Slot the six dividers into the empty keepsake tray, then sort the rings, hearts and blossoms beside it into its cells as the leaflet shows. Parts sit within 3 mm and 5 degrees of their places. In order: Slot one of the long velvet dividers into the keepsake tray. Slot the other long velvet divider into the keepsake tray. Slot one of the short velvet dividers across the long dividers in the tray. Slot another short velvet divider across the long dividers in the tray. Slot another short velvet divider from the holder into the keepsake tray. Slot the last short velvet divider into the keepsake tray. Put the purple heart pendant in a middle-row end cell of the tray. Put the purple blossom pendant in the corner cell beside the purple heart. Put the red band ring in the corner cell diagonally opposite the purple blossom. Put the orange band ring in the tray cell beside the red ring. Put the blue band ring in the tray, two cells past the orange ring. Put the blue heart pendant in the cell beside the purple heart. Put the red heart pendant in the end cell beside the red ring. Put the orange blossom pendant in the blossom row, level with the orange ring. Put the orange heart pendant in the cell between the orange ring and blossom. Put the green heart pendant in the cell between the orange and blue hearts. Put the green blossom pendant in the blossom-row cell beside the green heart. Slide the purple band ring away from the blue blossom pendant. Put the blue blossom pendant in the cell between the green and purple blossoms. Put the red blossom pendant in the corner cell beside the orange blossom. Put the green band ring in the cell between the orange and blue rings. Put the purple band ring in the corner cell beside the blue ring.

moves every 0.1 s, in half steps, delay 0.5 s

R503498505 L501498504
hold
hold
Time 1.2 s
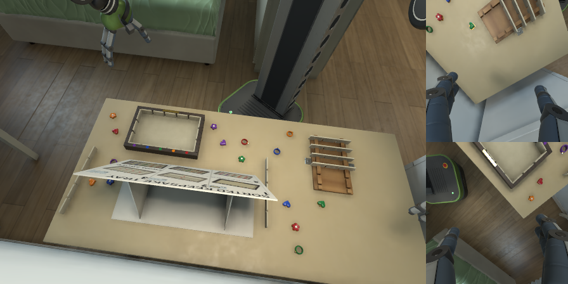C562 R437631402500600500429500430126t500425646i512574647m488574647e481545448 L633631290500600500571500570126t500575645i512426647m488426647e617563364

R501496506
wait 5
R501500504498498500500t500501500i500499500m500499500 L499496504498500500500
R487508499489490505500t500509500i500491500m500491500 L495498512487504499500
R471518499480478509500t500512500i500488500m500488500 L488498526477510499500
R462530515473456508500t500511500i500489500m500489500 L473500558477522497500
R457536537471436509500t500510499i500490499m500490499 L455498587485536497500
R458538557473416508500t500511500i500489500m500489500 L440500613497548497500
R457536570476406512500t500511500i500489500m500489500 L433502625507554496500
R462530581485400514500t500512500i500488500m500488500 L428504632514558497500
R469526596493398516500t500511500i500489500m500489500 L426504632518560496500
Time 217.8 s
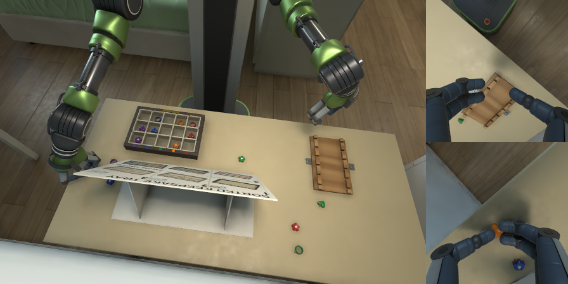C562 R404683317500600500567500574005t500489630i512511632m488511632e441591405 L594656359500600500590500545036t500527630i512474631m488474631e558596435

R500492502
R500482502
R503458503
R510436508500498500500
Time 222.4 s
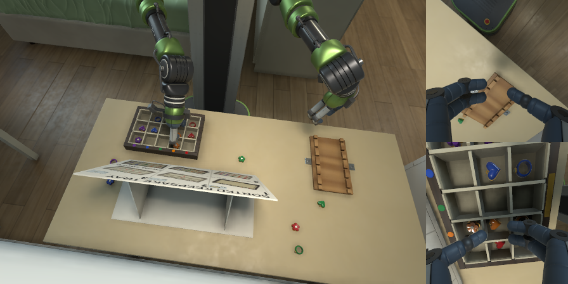C562 R476675354500600503514497599033t500475629i512525631m488525631e447596446 L594656359500600500590500545030t500524630i512477631m488477630e558596435

R415434532500572500500 L502504368498514500500
R396450539498588500500 L501510374498512500500
R385464544499598502500 L500520405498510500500
R381472545499602502500 L499526443
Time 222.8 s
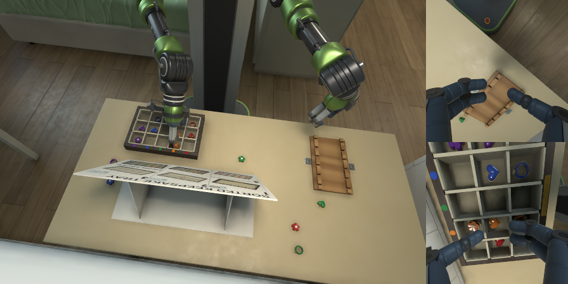C562 R476672354500600503515497599037t500472630i512526631m488526631e446596447 L594656355500600500590500543030t500524629i512477631m488477630e559596431

R381474545500602502500 L500520475
R380476547500602502500 L500510492
R379476545501602504500
R381478545501602504500
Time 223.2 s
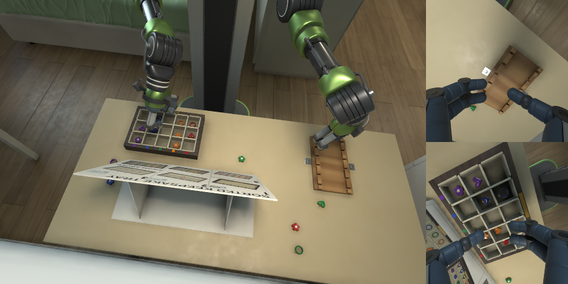C562 R463661358502600502550497586036t500472630i512526631m488526631e445595454 L594658334500600500593500536030t500524629i512477631m488477630e563596412

R381478543503602503500
R383478542503600503500
R390480540503594503500
R403480535503582503500
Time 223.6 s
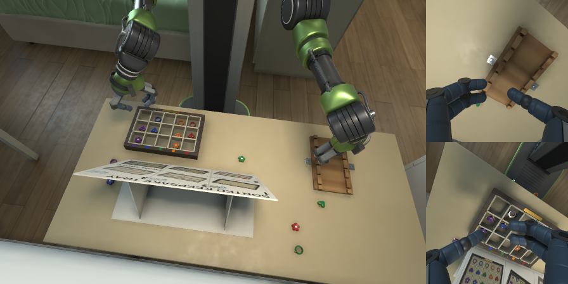C562 R442656366503600500591497541036t500472630i512526631m488526631e449594459 L594661326500600500594500534030t500524629i512477631m488477630e564595404

R424484528503564503500
R447490521503546503500
R470496513502526501500
R487498507
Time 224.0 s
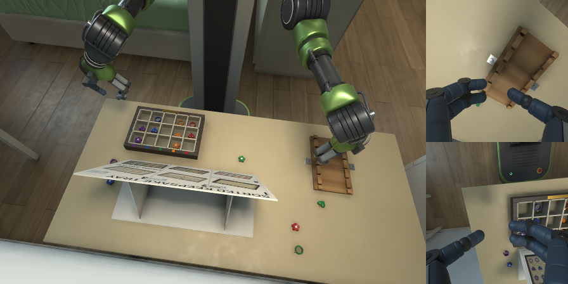C562 R421652374502600499598498480036t500472630i512526631m488526631e456595455 L594661326500600500594500534030t500524629i512477631m488477630e564595404

hold
hold
B501500500
B508500500
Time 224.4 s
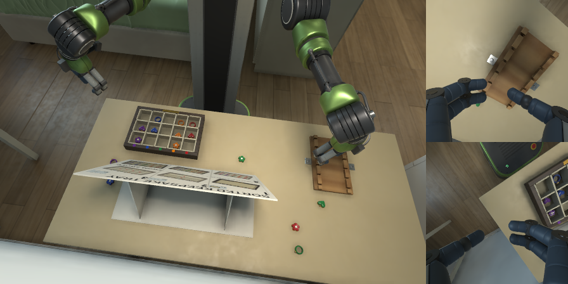C562 R407649379501600499581499441036t500472630i512526631m488526631e457596447 L594661326500600500594500534030t500524629i512477631m488477630e564595404

B520500500
B534501500
B543501500
B548501500
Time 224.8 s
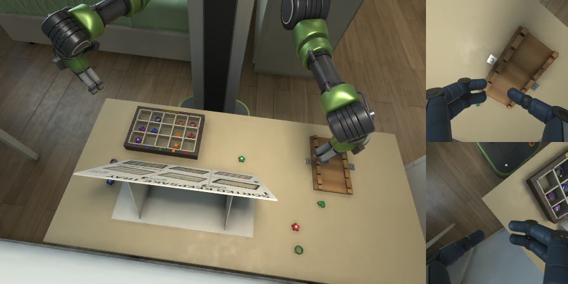C562 R405649380501600500578500437036t500472630i512526631m488526631e457596446 L594661326500600500594500534030t500524629i512477631m488477630e564595405

B547501500
B540501500
B529501500
B514500500
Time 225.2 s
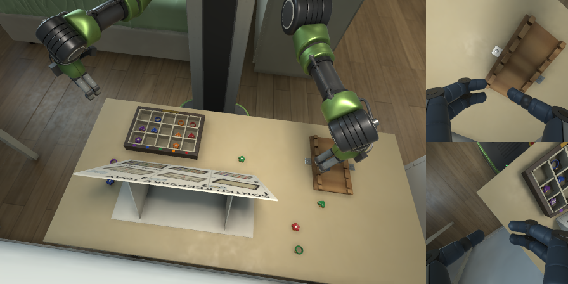C562 R404649371500600499578499437036t500472630i512526631m488526631e456596438 L593661317500600499594501534030t500524629i512477631m488477630e563595397

hold
hold
hold
hold
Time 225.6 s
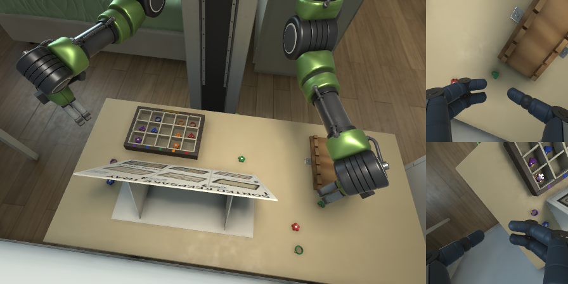C562 R402650350500600501578500437036t500472630i512526631m488526631e454596419 L591662296500600500594500534030t500524629i512477631m488477630e562595377

hold
hold
hold
hold
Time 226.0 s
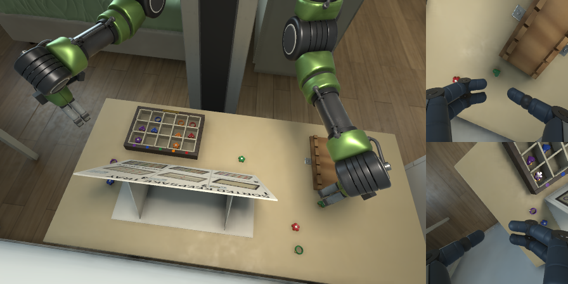C562 R402649350500600500578499437036t500472630i512526631m488526631e454596416 L591661296500600499594501534030t500524629i512477631m488477630e561595375

hold
hold
hold
R500500500
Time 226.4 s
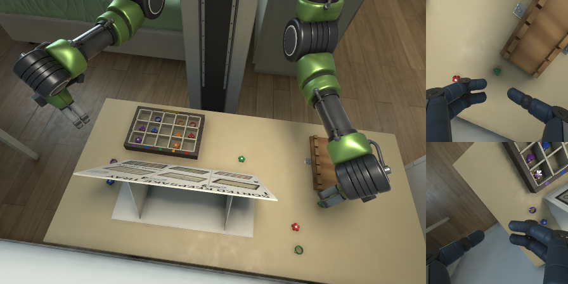C562 R402649348500600500578500437036t500472630i512526631m488526631e454596415 L591662295500600500594500534030t500524629i512477631m488477630e561595374

R500506502e500506500 L500506500e500506500
R500518502e500520500 L500518502e500520500
R501532504e500534500 L501530504e500534500
R500536502e500538498 L501534504e500538500
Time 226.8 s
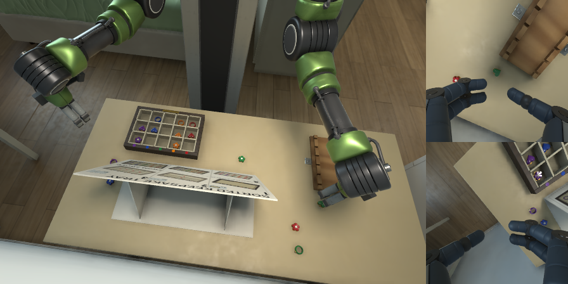C562 R402649349500600500578500437036t500472630i512526631m488526631e454596416 L591661295500600500594500534030t500524629i512477631m488477630e561595374

R500526502e500528498 L500524502e500528500
hold
hold
L499500502
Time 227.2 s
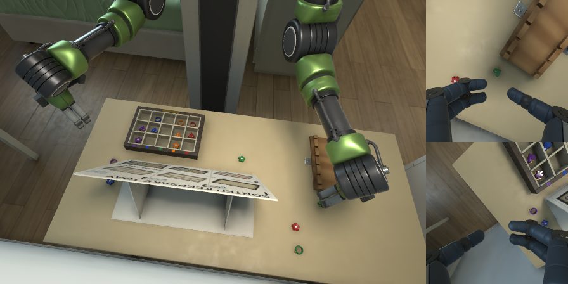C562 R402651349500600500578500437036t500472630i512526631m488526631e454597416 L591664295500600500594500534030t500524629i512477631m488477630e561596374

hold
hold
L500504502
L500522502
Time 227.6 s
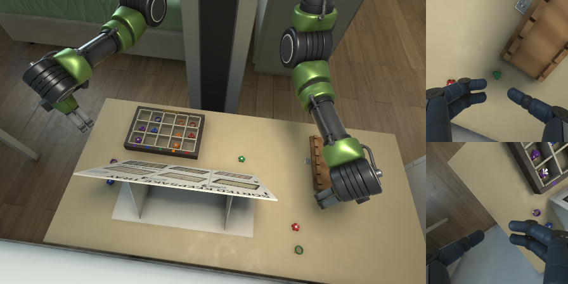C562 R402655349500600500578500437036t500472630i512526631m488526631e454602416 L591668295500600500594500534030t500524629i512477631m488477630e561601374

L500544502
L500556502500502500500
L500554502
L500536502
L500518502
R499498502
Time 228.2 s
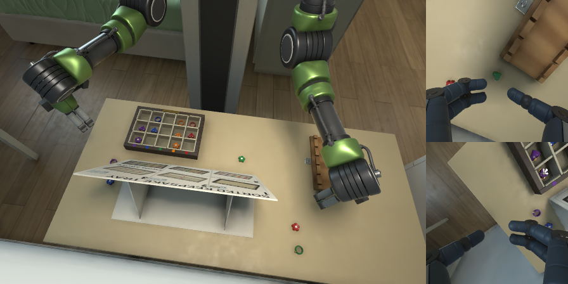C562 R402655349500600500578500437036t500472630i512526631m488526631e454602416 L591669295500600500594500534030t500524629i512477631m488477630e561601374

hold
hold
hold
hold
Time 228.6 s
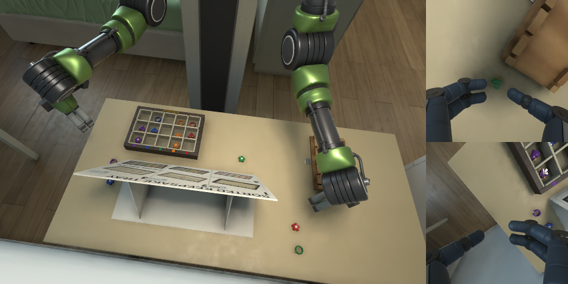C562 R402655349500600500578500437036t500472630i512526631m488526631e454602416 L591678295500600500594500533030t500524629i512477631m488477630e562601372

L500508500t500495500i500505500m500505500
L500516500
L500520500500500498500i500505500m500505500
L500518502t500495500i500505500m500505500
L500514502t500495500i500505500m500505500
L500508502i500505500m500505500
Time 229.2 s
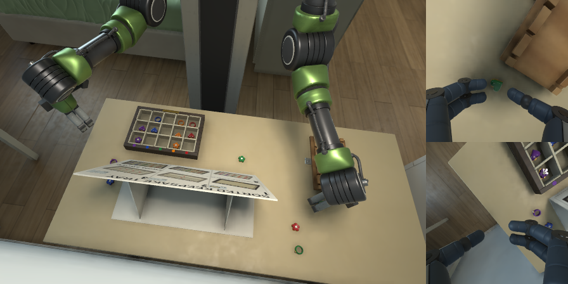C562 R402655349500600500578500437036t500472630i512526631m488526631e454602416 L591679296500600500594500533030t500524629i512477631m488477630e562601372

R500500502 Lt500495500i500505500m500505500
Lt500501500i500501500m500505500
Lt500501500i500500499m500505500
Li500500499m500505500
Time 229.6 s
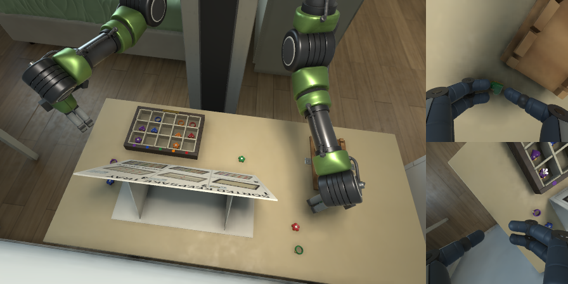C562 R402655349500600500578500437036t500472630i512526631m488526631e454602416 L591682295500600500594500533020t500519629i512482631m488482630e562600371

Li500501499m500499500
Lt500497499i500502499m500500499
Lt500495498i500503499m500501499
Lt500496498m500502499
